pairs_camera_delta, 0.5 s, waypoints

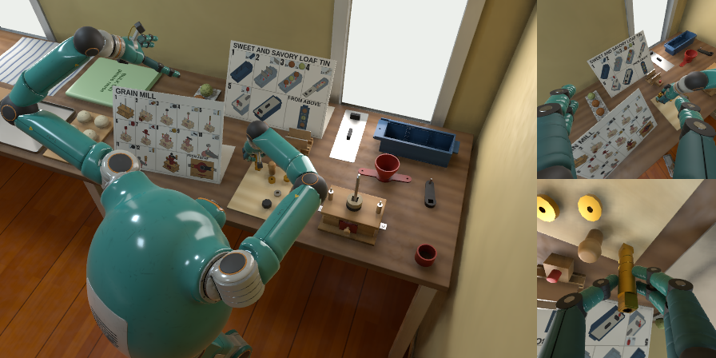R -39 -84 1691, -3 26 96, -99 14 -7, 17, tips 0 -19 146, 12 15 147, -12 15 147. L -305 -352 1371, 62 -3 78, 54 74 -40, 126, tips 0 75 145, 12 -74 147, -12 -74 147. Base. Camera 1338, -4 -63 -77

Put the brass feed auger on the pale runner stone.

R: position x=-1 y=-17 z=-21 grip=-17 thumb thumb_x=+0 thumb_y=+11 thumb_z=-4 index index_x=+0 index_y=-7 index_z=-3 middle middle_x=+0 middle_y=-9 middle_z=-3 | L: position x=+0 y=+0 z=+0 rotation rx=+0.5 ry=+0.6 rz=-0.5 | base forward=+0 left=+0 turn_left=+0.0
